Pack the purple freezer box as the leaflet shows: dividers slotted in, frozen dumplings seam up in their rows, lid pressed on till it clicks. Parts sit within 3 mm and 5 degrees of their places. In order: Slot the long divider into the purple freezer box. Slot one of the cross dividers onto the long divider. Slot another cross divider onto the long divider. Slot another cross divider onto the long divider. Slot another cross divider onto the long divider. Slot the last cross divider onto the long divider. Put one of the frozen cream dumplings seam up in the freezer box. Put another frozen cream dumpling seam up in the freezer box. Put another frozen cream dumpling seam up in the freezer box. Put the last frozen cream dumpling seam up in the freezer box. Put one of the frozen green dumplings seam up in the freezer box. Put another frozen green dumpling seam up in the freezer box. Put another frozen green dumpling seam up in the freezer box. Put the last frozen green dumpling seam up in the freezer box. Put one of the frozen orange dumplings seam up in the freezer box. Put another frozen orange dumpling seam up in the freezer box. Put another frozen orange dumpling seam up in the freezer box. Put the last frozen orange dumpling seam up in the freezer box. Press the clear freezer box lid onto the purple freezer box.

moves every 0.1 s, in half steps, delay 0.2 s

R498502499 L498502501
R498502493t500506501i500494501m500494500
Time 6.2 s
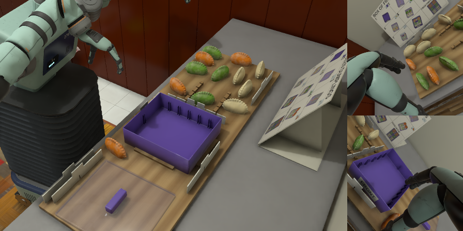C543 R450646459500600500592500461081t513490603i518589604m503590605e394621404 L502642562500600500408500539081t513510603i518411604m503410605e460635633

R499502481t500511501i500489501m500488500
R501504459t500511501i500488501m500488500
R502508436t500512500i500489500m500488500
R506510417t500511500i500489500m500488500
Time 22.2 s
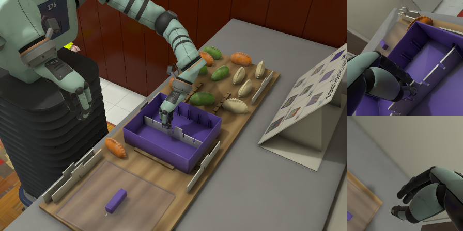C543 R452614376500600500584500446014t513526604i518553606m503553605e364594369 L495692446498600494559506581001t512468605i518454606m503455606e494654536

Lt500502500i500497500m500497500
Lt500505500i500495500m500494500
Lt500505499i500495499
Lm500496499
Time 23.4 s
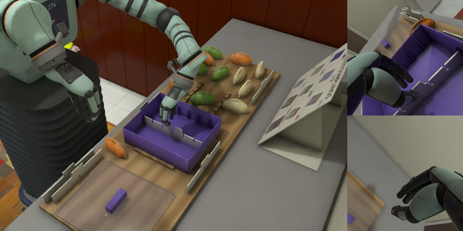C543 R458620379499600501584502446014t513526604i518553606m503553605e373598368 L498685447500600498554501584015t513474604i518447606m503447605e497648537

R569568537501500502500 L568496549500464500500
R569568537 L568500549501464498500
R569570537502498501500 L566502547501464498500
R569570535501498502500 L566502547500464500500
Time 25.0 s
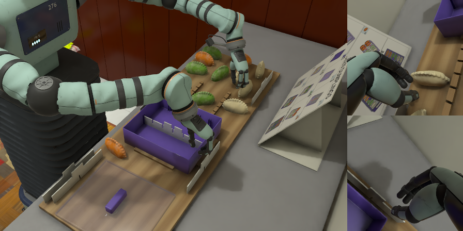C543 R519678408488599507584514447014t513526604i518553606m503553605e432628408 L558682487499600500451500587015t513474604i518447606m503447605e498639561

L565502544501462498500
R500502500 L563502542501464498500
L560504541502468499500
L552504537502472499500
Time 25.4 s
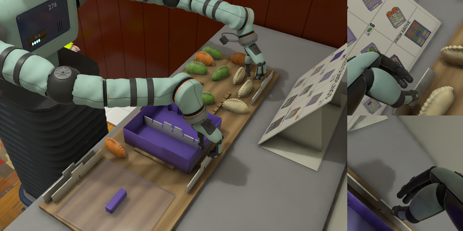C543 R523682410489599507584513447014t513526604i518553606m503553605e434628413 L575682499499600499427500568015t513474604i518447606m503447605e499637558

L537504524501478498500
L519504513501486498500
hold
hold
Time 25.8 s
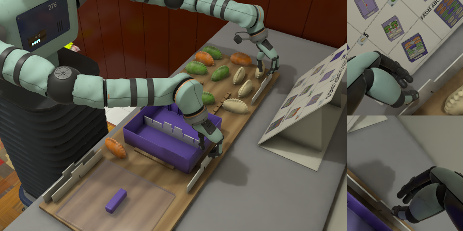C543 R524682410489599507584513447014t513526604i518553606m503553605e434628413 L584683505499600499417499555015t513474604i518447606m503447605e501636553

hold
L498500499
hold
R494500498
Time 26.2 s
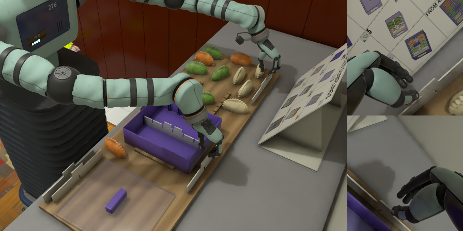C543 R523682410489599507584513447014t513526604i518553606m503553605e434628413 L584683505499600500416500554015t513474604i518447606m503447605e501636553

hold
R494500498
hold
hold
R496516501
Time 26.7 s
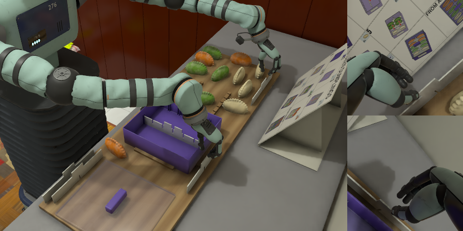C543 R523682410489599507584513447014t513526604i518553606m503553605e434629412 L584683505500600500416500554015t513474604i518447606m503447605e501636553

R496532501500498500500
R496538501
R496536499t500503500i500496500m500497500
R498530501t500505500i500494500m500495500
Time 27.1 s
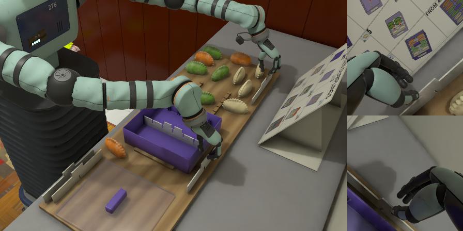C543 R523688410489599507584513447014t513526604i518553606m503553605e434631414 L584683505500600500416500554015t513474604i518447606m503447605e501636553

R496522501i500493499m500495500
Rt500505500i500493499m500495500
Rt500504500i500494500m500495500
Rt500504500m500495500
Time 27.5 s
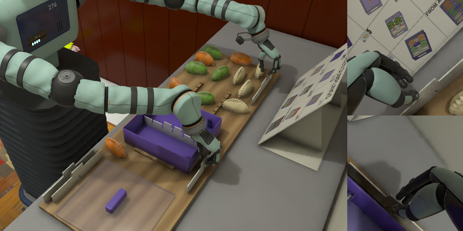C543 R523692410489599507584513447005t513530604i518546605m503548605e434633416 L584683505500600500416500554015t513474604i518447606m503447605e501636553

Rt500502499i500499499m500500499
R498500499t501504498i499498498m500500499
R498490499m500501499
R496474501499500496500t501506498i500496499m500497499
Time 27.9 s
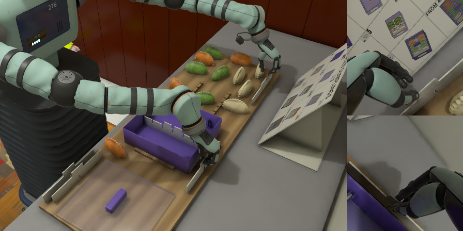C543 R523692410489599507584513447001t513531605i518544605m503546605e434633416 L584683505500600500416500554015t513474604i518447606m503447605e501636553

R494448500496500491500t500505499
R494426500492500490500
R493418504492500490500e489460462
R492424516494500490500e491460471
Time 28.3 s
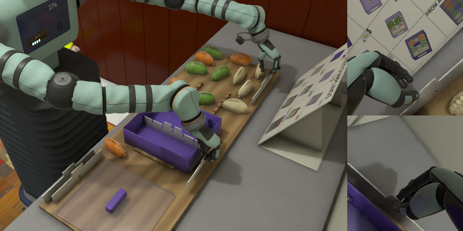C543 R523682410494600503585507447000t513532604i518544606m503545605e432630408 L584683505500600500416500554015t513474604i518447606m503447605e501636553

R485452542e495474486
R478480567501502498500
R475504578502502501500
R476516576
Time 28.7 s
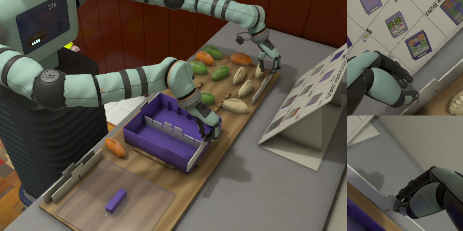C543 R521671417499600501585501447000t513532605i518544606m503545605e430624404 L584683505500600500416500554015t513474604i518447606m503447605e501636553

R481518557501500502500
R487514534
R492506516501500502500
Ri499496499m500499500
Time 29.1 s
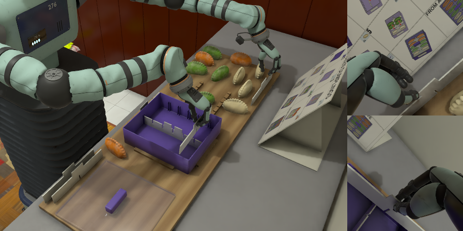C543 R517673431499600501584502446000t513532605i518544606m503545605e432626407 L584683505499600500416500554015t513474604i518447606m503447605e501636553

R498500499
hold
hold
R496502499498504493500
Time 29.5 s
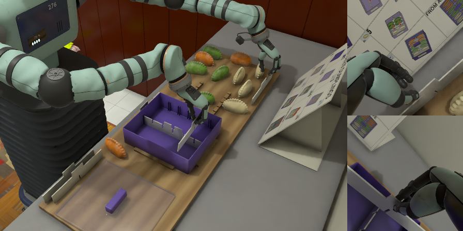C543 R517674432498600502584503446000t512532605i518543606m503545606e432626407 L584683505500600500416500554015t513474604i518447606m503447605e501636553

R496504499495508486500
R496508499
R496516499499502498500
R498522501
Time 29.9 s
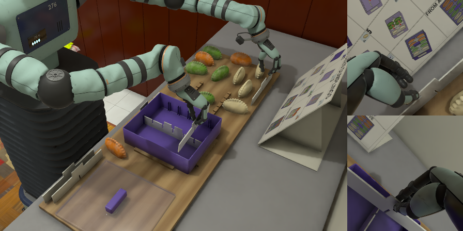C543 R517674432503600500582497443000t512532605i518543606m503545606e431627406 L584683505500600500416500554015t513474604i518447606m503447605e501636553

R498524499
R496524499
R496524499
R498518499
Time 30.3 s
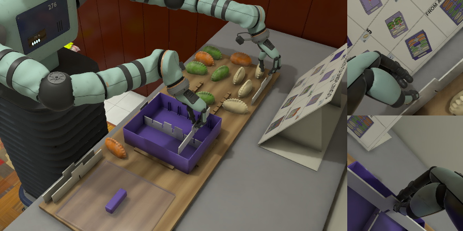C543 R517679432503600499582497443000t512532605i518543606m503545606e431630407 L584683505500600500416500554015t513474604i518447606m503447605e501636553

R498514501
R498512501
R496510499
hold
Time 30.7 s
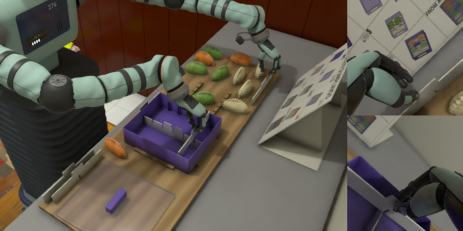C543 R517683432503600499582497443000t512532604i518543606m503545606e431631408 L584683505500600500416500554015t513474604i518447606m503447605e501636553

hold
hold
R498498499496502499500
R498492501492504498500
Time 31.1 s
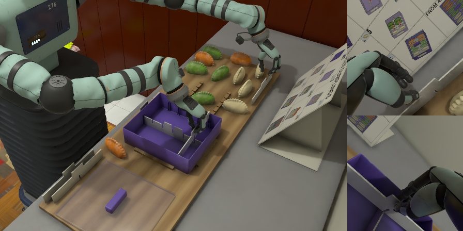C543 R516683432503600499582497443000t512532604i518543606m503545606e431632408 L584683505500600500416500554015t513474604i518447606m503447605e501636553

R498490501490504497500
R497490503490504497500
hold
R498496501496500499500
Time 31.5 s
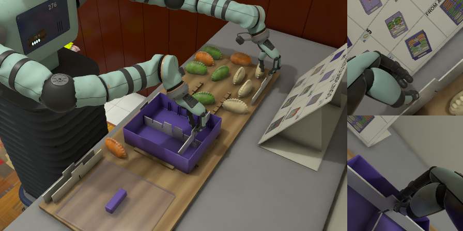C543 R517681432505600494580492441000t512532604i518543606m503545606e432631410 L584683505500600500416500554015t513474604i518447606m503447605e501636553

hold
R498500499500500500500
hold
R496500499502502499500t502505499
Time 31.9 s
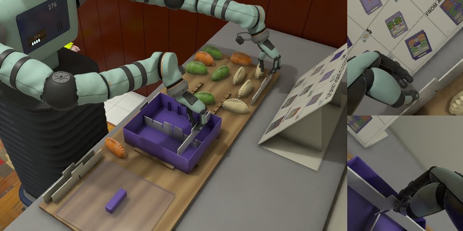C543 R517681433505599491580491441000t512532604i518543606m503545606e432630410 L584683505500600500416500554015t513474604i518447606m503447605e501636553

R496502499504502499500
R496508499
R498514499
R498514499
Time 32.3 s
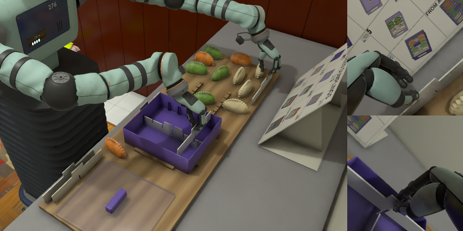C543 R517681432505600493580492440000t513532605i518544606m503545606e432631410 L584683505500600500416500554015t513474604i518447606m503447605e501636553

R498510499
R496504499501500498500
R496502499
hold
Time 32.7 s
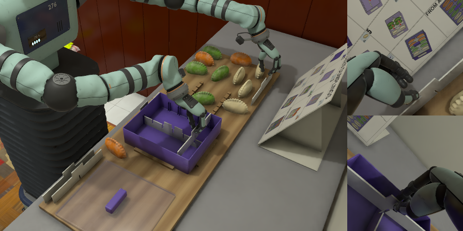C543 R517683433505600493580492440000t513532605i518544606m503545606e432632410 L584683505500600500416500554015t513474604i518447606m503447605e501636553

hold
R498500499502500501500
R496502499e502492499
R497508497502500501500
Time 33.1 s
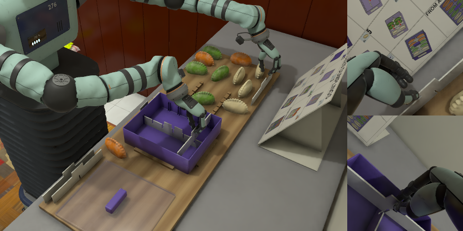C543 R517683433505600494580492440000t513532605i518544606m503545606e432632410 L584683505500600500416500554015t513474604i518447606m503447605e501636553

R498514499
R498516501
R496516499
R496514499
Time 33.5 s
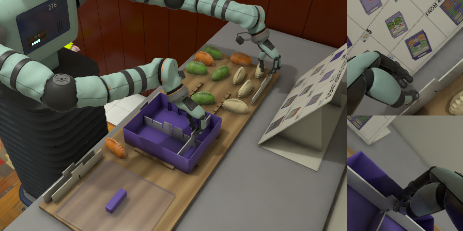C543 R517686433505600495580493440000t513532605i518544606m503545606e432632410 L584683505500600500416500554015t513474604i518447606m503447605e501636553

R498510499
R498506499
hold
hold
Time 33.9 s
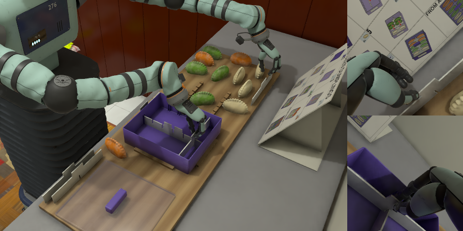C543 R517688432505600495580493440000t513532605i518544606m503545606e432633411 L584683505500600500416500554015t513474604i518447606m503447605e501636553

hold
R496506499
R496514499501500502500
R498514499
R498512499t500504499i500497499
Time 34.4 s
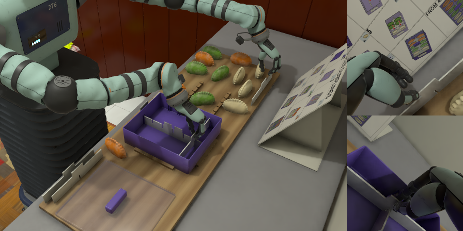C543 R517690432504600495580494440000t513532605i518544606m503545606e432634411 L584683505500600500416500554015t513474604i518447606m503447605e501636553

Rt500501500i500499500m500499500
R496504499t500499500i500501500m500501500
Rt500499500i500501500m500502500
R498502501t500498500i500503500m500502500
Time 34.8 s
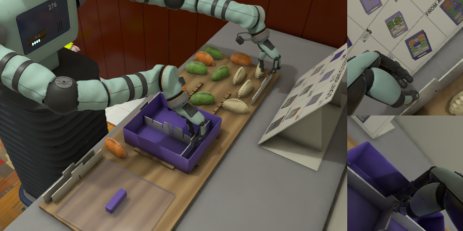C543 R517691432504600495580494440001t512531605i518544606m503546606e432635411 L584683505500600500416500554015t513474604i518447606m503447605e501636553

R498502501t500498500i500504500m500503500
Rt500495500i500510500m500506500
Ri500513499
Rt501497499i500512499
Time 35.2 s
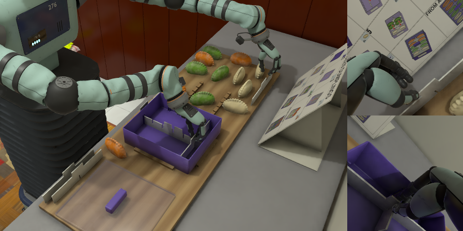C543 R517691433504600495580494440007t512528605i518546607m503549606e432635412 L584683505500600500416500554015t513474604i518447606m503447605e501636553

Ri500503499
R496498499 L498504499
R497486497502500501500 L499516496501500498500
R491470496505500503500 L500528494
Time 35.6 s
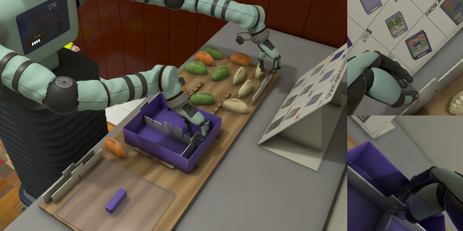C543 R516691433504600496580494440015t513526604i518554605m503553606e432635411 L585684505500600500416500554015t513474604i518447606m503447605e501636552

R474458489508500508500 L499534498
R454456479508498508500 L498532499t500496500i500505500m500503500
R425472470508498508500e459480427 L496524499t500495500i500506500m500505500
R404490462506498510500e445486417 L496516499i500506499
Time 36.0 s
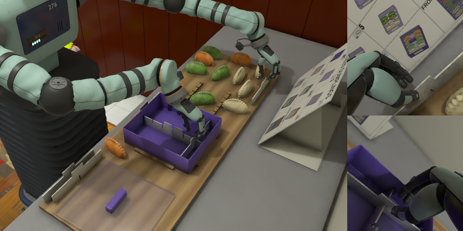C543 R511683430500600500580500440015t513526604i518553605m503553606e429631404 L585691505500600500416500554013t513474604i518448606m503448605e500639550

R395498458506498510500e437492419 Lt500496500i500507499m500505500
R395502458506498510500e431492426 Lt500496500i500506500m500505500
R395502458506498510500 Lt500496500m500505500
R395504458506498510500 Lt500499500i500501500m500501500
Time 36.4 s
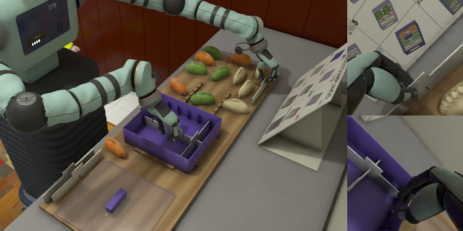C543 R490681422495600504581507442015t513526604i518553605m503553606e415629386 L585693505500600500416500554002t513469605i518455606m503454605e500640549

R395504458505498512500 Lt500496498i500503498
R395502460505498512500
R395502460506496510500 Lt500492498i500503499m500503499
R395502460506496510500
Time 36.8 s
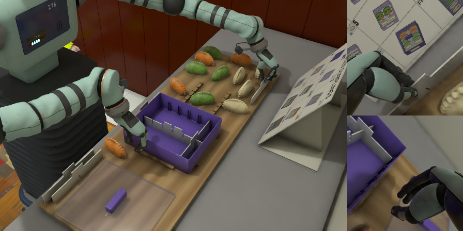C543 R467681413488599508581514444015t513526604i518553605m503553606e397626374 L585693505500600500416500554000t513469605i518458605m503455605e500640549

R395502458506498510500
R397502458506498510500
R404502462506498510500
R418502468504498507500
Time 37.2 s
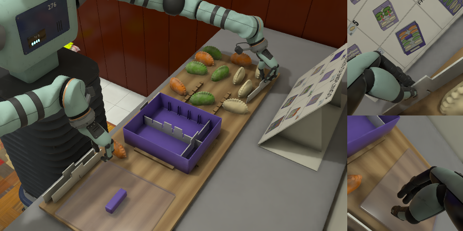C543 R442681403482598512582522447015t513526604i518553605m503553606e374621367 L585693505500600500416500554000t512469605i518458605m503456605e500640549

R442504478502498507500
R466502489
R485502496501500502500
hold
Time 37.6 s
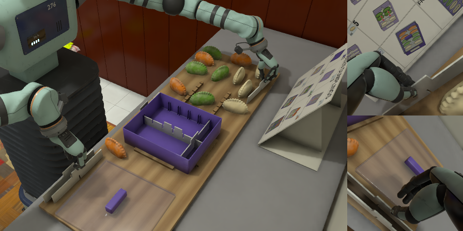C543 R431681400479597513582525448015t513526604i518553605m503553606e360617366 L585692505500600500416500554000t512469605i518458605m503456605e500640549

Lt502493498m501502499
hold
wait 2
R500502500 L498500499
hold
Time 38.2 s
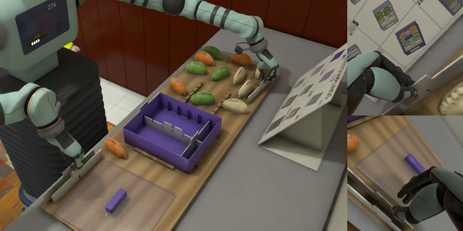C543 R431682399478597514581526448015t513526604i518553605m503553606e360616366 L585693504500600500416500554000t513469605i518458606m504455605e500640549

R499502502
hold
hold
L498488501
L496470499
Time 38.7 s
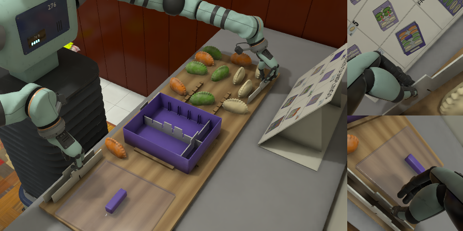C543 R431682399478597514581526448015t513526604i518553605m503553606e360616366 L585692504500600500416500554000t513469605i518458606m504455605e500640549

L491444496
L483424487
L461426469
L439442451500498500500
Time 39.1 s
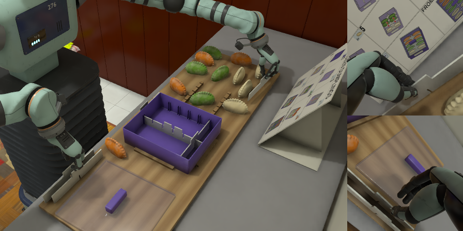C543 R431682399478597514581526448015t513526604i518553605m503553606e360616366 L583681503501600500416500554000t513469605i518458606m504455605e501636553

L425468439498496499500
L417488430498496501500
L414498427499496502500
L414502427500496500500
